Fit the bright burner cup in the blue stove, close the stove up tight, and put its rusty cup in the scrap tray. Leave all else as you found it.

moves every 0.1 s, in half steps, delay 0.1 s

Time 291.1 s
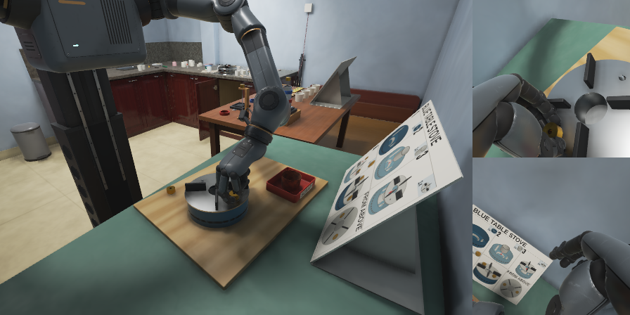C528 R517466376500600501583501444096t517487622i529606623m506607625r482607621e422443347 L497584364500600500577500564015t517469623i525438624m506437624r486457556e497487445

Lt500501500i500499500m500499500r500501500
Lt499502500i500498500m500498500
Lt500502500i500498500m500498500
Lt500504500i500497500m500496500
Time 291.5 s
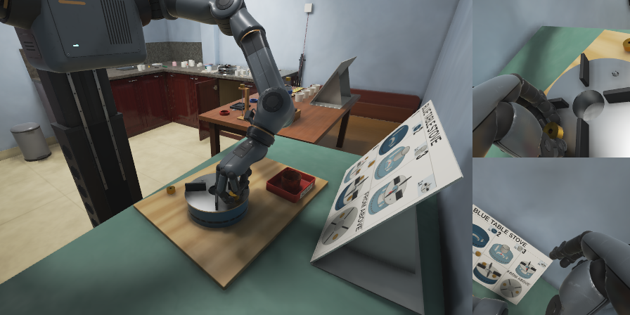C528 R517466376500600501583501444096t517487622i529606624m506607625r482607621e422443347 L498584364500600500580500560019t517471624i525435625m506435624r487458556e496488444

Li500497500
Li500498499m500499500
hold
L498498501500496500500t500501500r500501504
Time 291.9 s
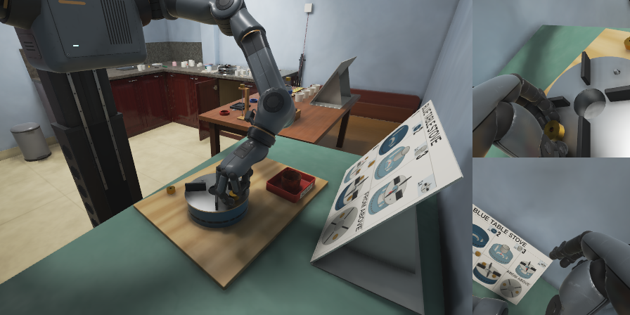C528 R517466376500600501583501444096t517487622i529606623m506607625r482607621e422443347 L498584364500600500580500560026t517474624i525431624m506432624r487458556e496488444

L498490501500476500500m500499500r500502506
L500482500500450500500i500500501r500502506
L498480501500418500500r500501506
L498482501500394500500
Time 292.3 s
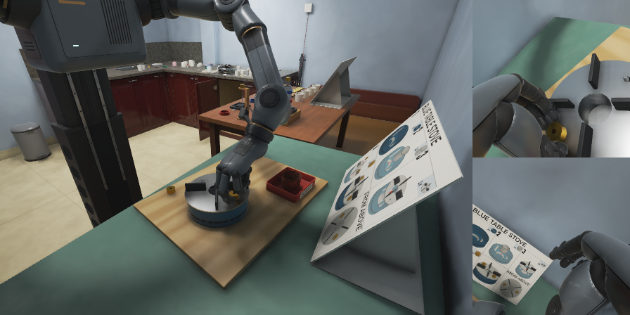C528 R517466375500600501583501444096t517487622i529606623m506607625r482607621e422443347 L498582363500600500562500578027t517475624i526431625m506432624r487460562e500481451

L496486501497382499500r500499503
L497492499497380499500r500499502
L497498497497380499500
L499500496499380498500e485492465
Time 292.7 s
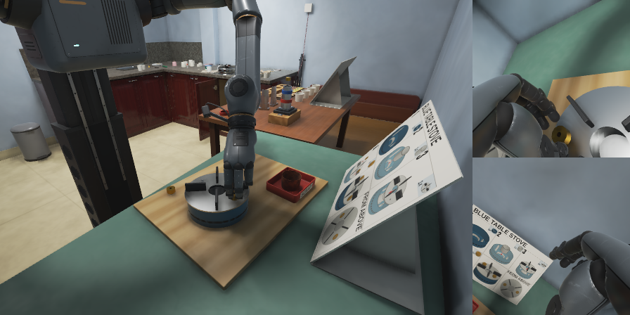C528 R517466376500600501583501444096t517487622i529606623m506607625r482607621e422443347 L498580363499600500492500600027t517475624i526431625m506431624r487460566e501472453

L500502500501378497500
L499504504502380499500
L498500501501382497500
L497500499501382497500e459542434
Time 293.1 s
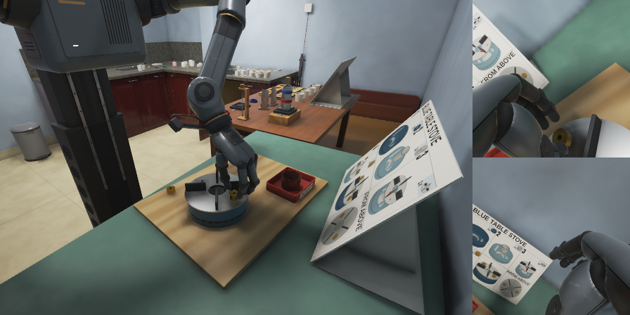C528 R517466376500600501583501444096t517487622i529606624m506607625r482607621e422443347 L498580363499600499417500556027t517475624i526431625m506431624r487459567e498474445

L497500497501380497500
L494502496502382499500
L495502498502404499500e451546452
L496502499502432499500
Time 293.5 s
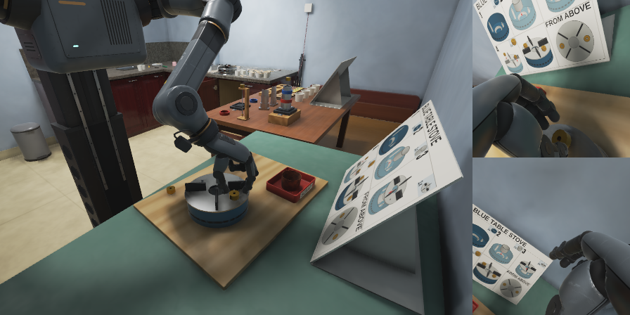C528 R517466375500600501583501444096t517487622i529606624m506607625r482607621e422443347 L498580363500600500407500464027t517475624i525431625m506431624r487459567e487486430

L497500499500462500500
hold
hold
hold
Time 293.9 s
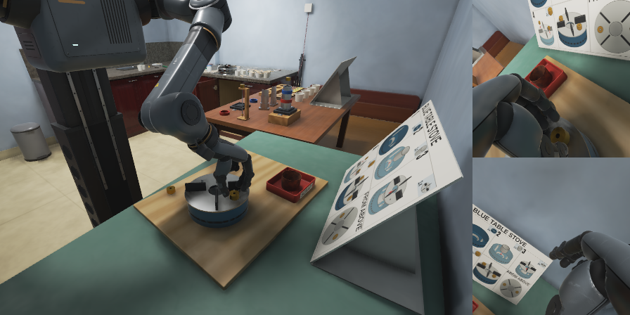C528 R517466376500600501583501444096t517487622i529606623m506607625r482607621e422442347 L497580363500600500418500443027t517475624i526431625m506431624r487459567e484489428

L500514500
L500524500t500497500i500504500m500502501
L500524500t500495500i499506500m500504501
L500514500i499506500
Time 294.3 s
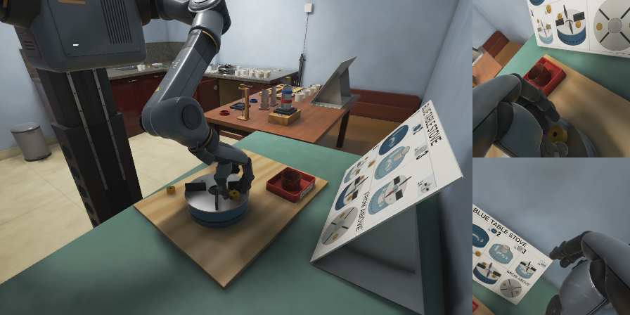C528 R517466376500600501583501444096t517487622i529606623m506607625r482607621e422442347 L498583363500600500418500443025t517474624i525433625m506432625r487459567e482491427

L500508500t500496500i499507500m500506500
L500502500i500502500m500506500
Lt500497499i500503499m500502499
L498500501500504500500t501489497i500506498m500504498r500500498
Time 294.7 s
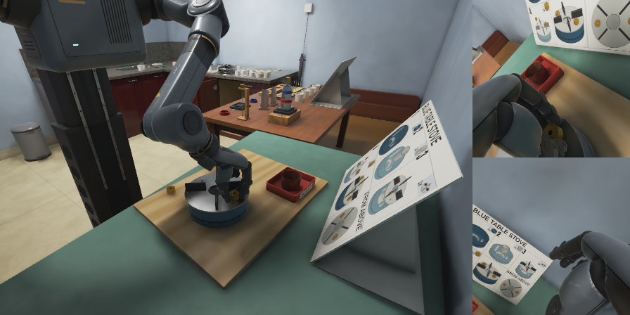C528 R517466376500600501583501444096t517487622i529606624m506607625r482607621e422442347 L498584363500600500418500443018t517471624i525438626m506436625r487459567e482492427

L498500501500524500500t501483495i499510497m500507496r500500497
L500500500500550500500t501486496i499508497m500506497e528472520
L502500499500582500500t501488496r500500497
L501500502500606500500t501487496m500506497r500500497e549446546
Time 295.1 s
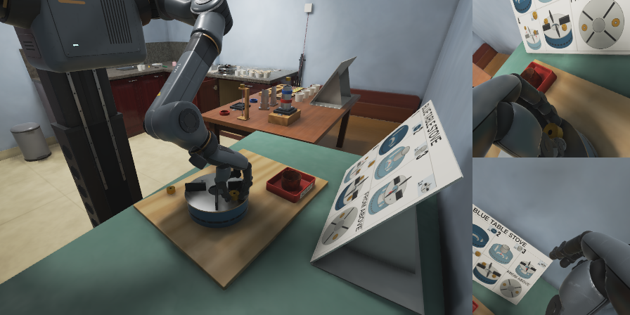C528 R517466375500600501583501444096t517487622i529606624m506607625r482607621e422443347 L498584363500600500409500459015t517470623i525438625m506437624r487459564e485489429

L501500502500618500500t502484495i499508497m500507497
L503500501501620502500t502482494i499509497m500508497r500500497e545452560
L503500503501620502500t502481494e541460560
L503500503500620500500r500500497
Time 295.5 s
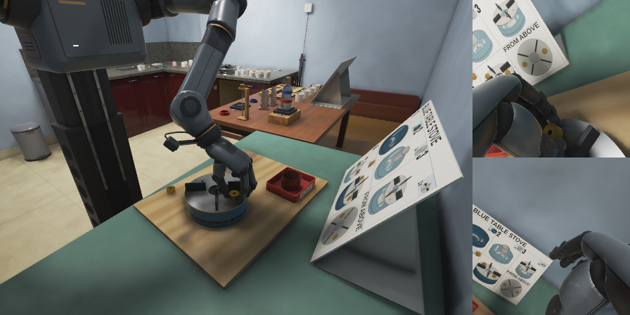C528 R517466376500600501583501444096t517487622i529606623m506607625r482607621e422443347 L497584363500600500414500550015t517470623i525439624m506437624r487459560e497477443

L505500502500620500500r500499497
L505502502501620502500
L505502502501618502500
L507502502501620502500t501482494r500499499
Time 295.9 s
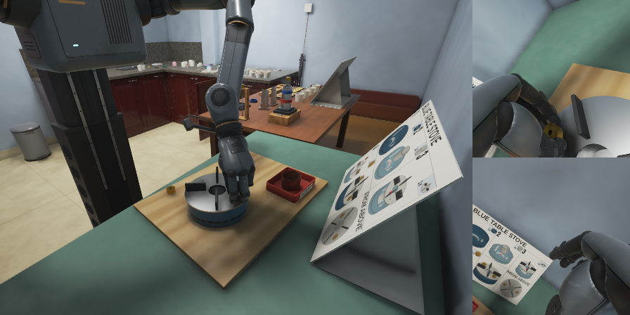C528 R517466376500600501583501444096t517487622i529606624m506607625r482607621e422443347 L497584363500600500473500596015t518470623i525439624m506437624r487459557e501476452

L507502502501620502500e494548489
L506502500501616502500
L506502500501594502500
L506500498501568502500t500487496i499508498m500506498
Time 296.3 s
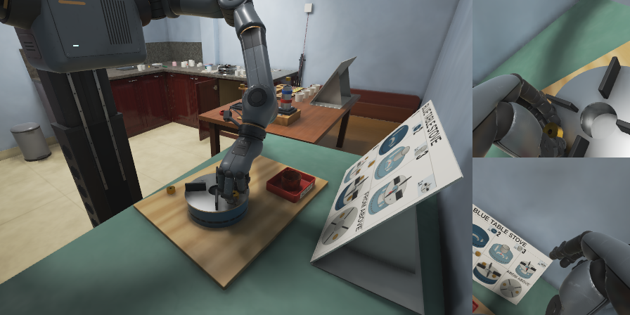C528 R517466376500600501583501444096t517487622i529606624m506607625r482607621e422443347 L497584364500600500564500576015t518469623i525438625m506437624r486458557e498486448

L506500498500536500500t500496499i500503499m500502499
Lt500501500i500499500m500499500
Lt500501500i500499500m500499500
Lt500502500i500498500m500498500
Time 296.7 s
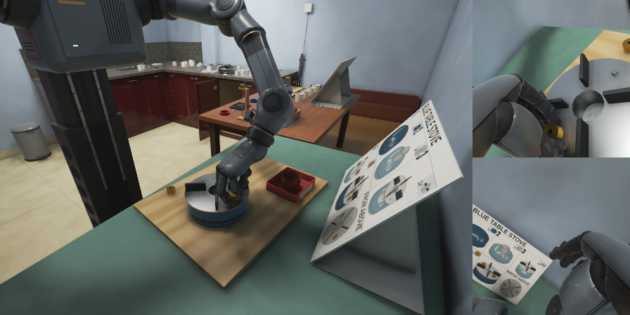C528 R517466375500600501583501444096t517487622i529606623m506607625r482607621e422443347 L497584364500600500581500559017t518470623i525437625m506436624r486458557e496489444

L503500497500500500500t500502500i500498500m500498500
Lt500504500i500497500m500497500
Lt500503500m500497500
Li500498499m500498500
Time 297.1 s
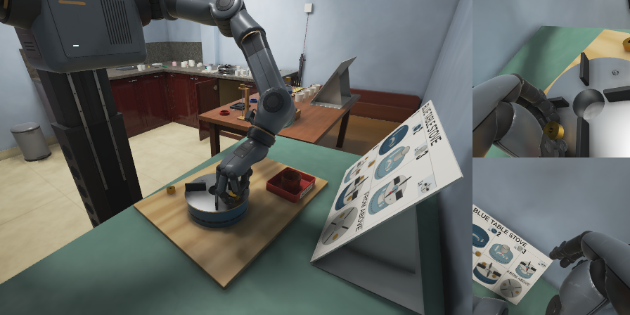C528 R517466376500600501583501444096t517487622i529606623m506607625r482607621e422443347 L498584364500600500581500559023t518473623i525433625m506433625r486458557e496489444

hold
L498498501500496500500
L498492501500476500500i500501500
L500484500500448500500i500499500r500501503
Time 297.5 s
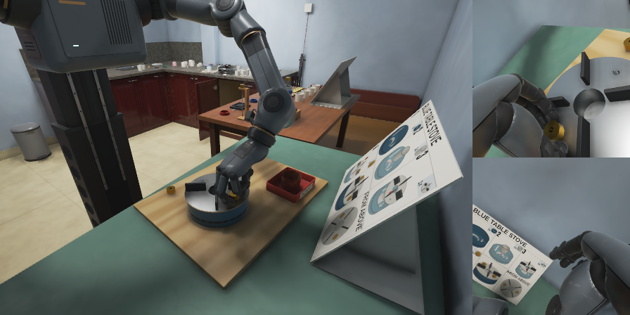C528 R517466376500600501583501444096t517487622i529606624m506607625r482607621e422443347 L498584364500600500580500560026t518474623i525432624m506431625r486458557e496489444

L501480502499418498500t499501501r500501505
L499480503499394498500r500501505
L496486501497382499500t499501500r500501506
L495494498497380499500r500501505
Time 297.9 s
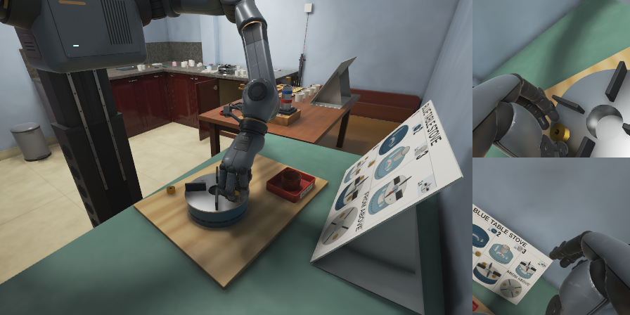C528 R517466376500600501583501444096t517487622i529606623m506607625r482607621e422443347 L498580364500600501525499597027t517475624i526431624m506431625r487459561e502475454

L497498497498380501500r500501504e486460467
L499500496497380499500e487498471
L500502500501380497500r500500501e486530467
L498504505504380499500
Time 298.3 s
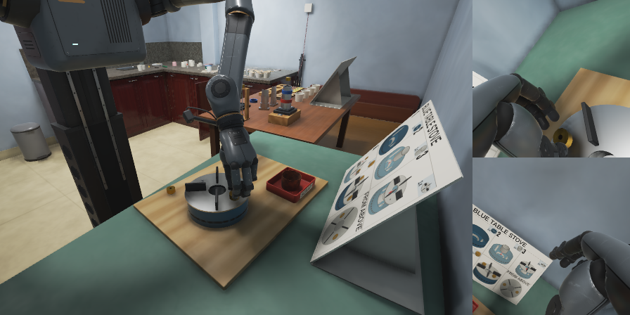C528 R517467375500600501583501444096t517487622i529606623m506607625r482607621e422443347 L498580363499600499440501580028t517475623i526431624m506431625r487460566e499473448

L498498501501380497500e466536436
L496502499501382497500
L496500495501380497500e450548433
L496500495502384499500
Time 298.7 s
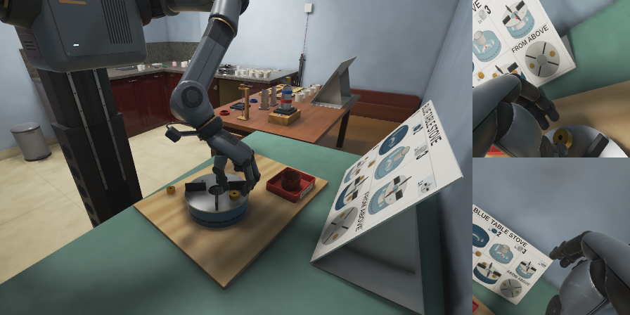C528 R517466376500600501583501444096t517487622i529606623m506607625r482607621e422443347 L498580363500600499401500515028t517475623i526431624m506431625r487460566e494479439

L495500498502404499500
L496502501502432499500
L498502501500462500500
hold
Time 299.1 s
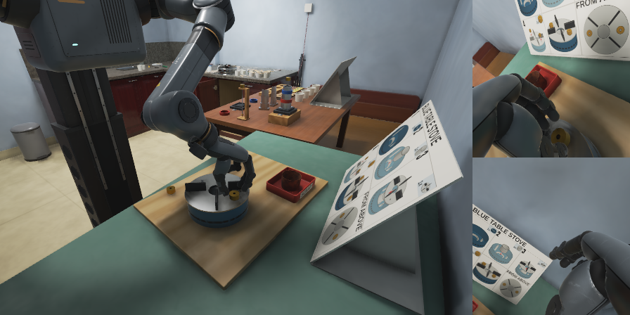C528 R517466375500600501583501444096t517487622i529606623m506607625r482607621e422442347 L498580363500600500416500445028t517475623i526431624m506431625r487460566e484490429

hold
hold
L499514498e494502494
L499524498t500498500i500501500m500503500
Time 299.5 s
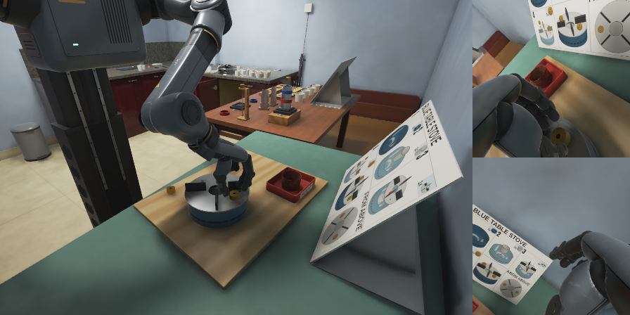C528 R517466376500600501583501444096t517487622i529606623m506607625r482607621e422442347 L498580363500600500418500443028t517475623i526431624m506431625r487460566e484490428

L499522498t500496500i500503500m500505500
L500514500m500505500
L500508500t500496500i500503500m500505500
L500502500i500503501m500499500
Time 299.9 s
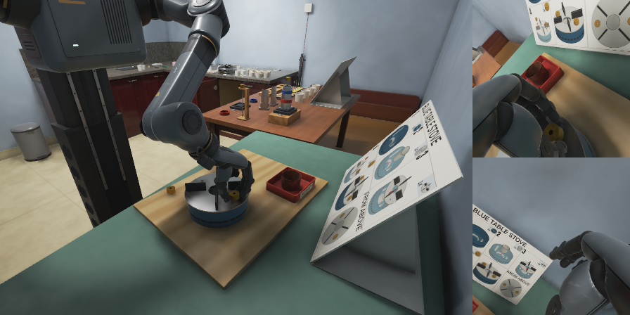C528 R517466376500600501583501444096t517487622i529606623m506607625r482607621e422443347 L498584363500600500418500443021t517472623i525433624m506435625r487460566e482492427

Lt500497500i500503500
L500500500500504500500t500502500i500504500
L500500500500524500500i499506500
L500500500500550500500t500498499i500501499m500502499
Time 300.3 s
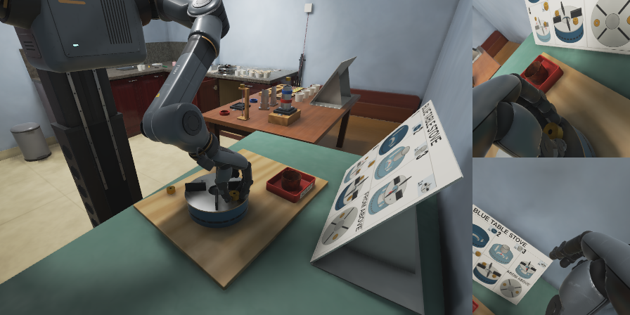C528 R517466376500600501583501444096t517487622i529606623m506607625r482607621e422443347 L498585363500600500416500446020t517471623i525436625m506434625r487460566e483492428

L501500502500582500500t501490498i500503499m500505498r500500498e542458534
L501500502500606500500t501483495i500506497m500508497r500500497
L499500504500618500500t501481494i499508497m500509497e549442553
L502500506500620500500r500500497
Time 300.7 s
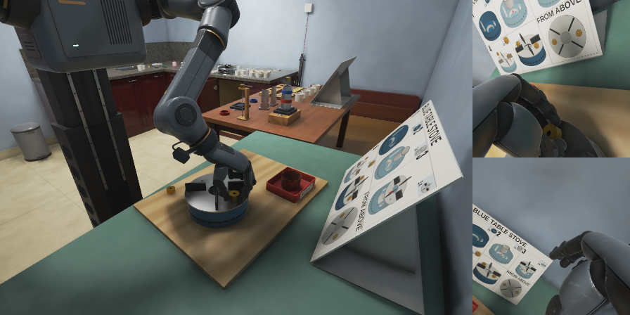C528 R517466375500600501583501444096t517487622i529606623m506607625r482607621e422443347 L497585362500600500400500508015t518469623i525438624m506436624r487460564e493482437

L504500505501620502500r500500497
L506500504501620502500e537472561
L506500504501620502500r500500497
L508502504500620500500
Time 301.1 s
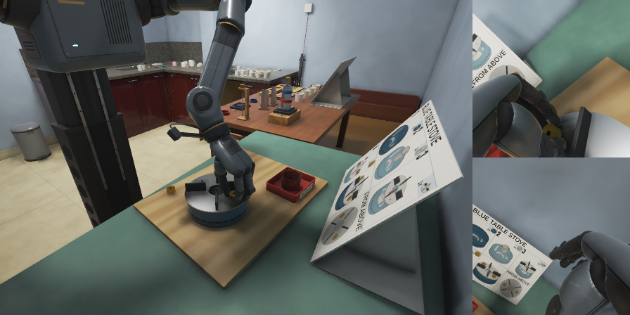C528 R517466376500600501583501444096t517487622i529606623m506607625r482607621e422443347 L496585363500600500443500582014t518469623i525439623m506437624r487460561e500476449

L510502503500620500500
L511502502501620502500i500506499r500499498
L511502500501620502500
L510502499501616502500
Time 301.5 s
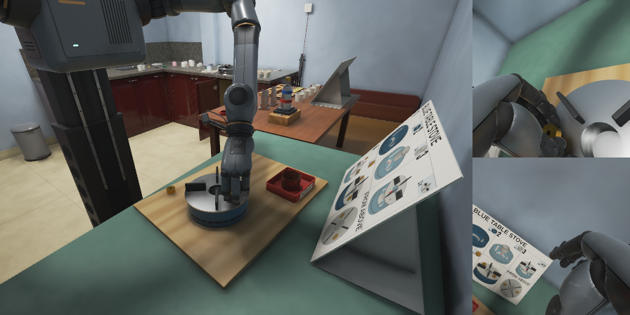C528 R517466376500600501583501444096t517487622i529606623m506607625r482607621e422443347 L496585364500600500517500599014t518469623i525439623m506437624r487460559e501479453

L509502497501594502500t499483495r500499499
L509500497500568500500t499487496i500505498m500506497
L509500495500538500500t500496499i500502499m500502499
Lt500501500i500499500m500499500r500501501
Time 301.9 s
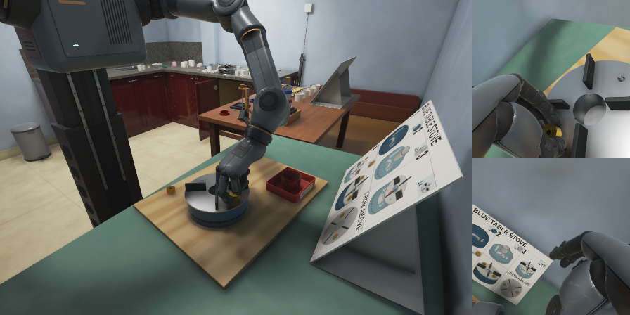C528 R517466376500600501583501444096t517487622i529606623m506607625r482607621e422443347 L497584364500600500577500564014t518468623i525438624m506436624r487458557e497487445

Lt500502500i500499500
Lt499502500i500499500m500498500
Lt499502500i500498500m500498500
Lt499503500i500498500m500497500
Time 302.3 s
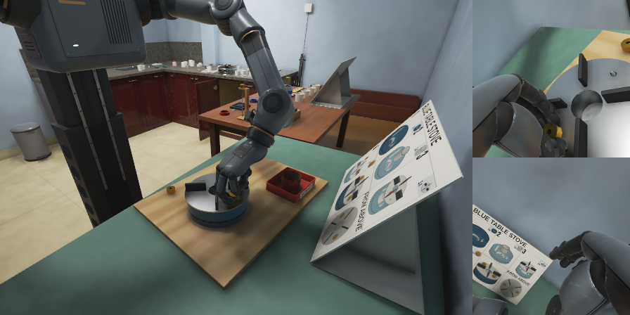C528 R517466376500600501583501444096t517487622i529606623m506607625r482607621e422443347 L498585364500600500581500559020t519471623i525435624m506434624r487459558e496489443

Lm500498500
L499498498500494500500t500501500m500499500
L500490500500474500500
L500482500499450498500
